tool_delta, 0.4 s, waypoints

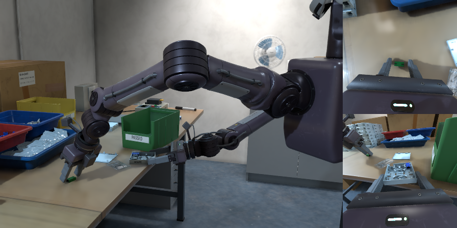R -65 415 1175, -98 22 2, 2 0 100, 85. L -301 409 989, -45 85 27, 53 0 85, 46. Camera 428, 0 21 98, 100 -1 0

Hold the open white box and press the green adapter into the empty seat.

R500500500500500500494 L499500500500500500473
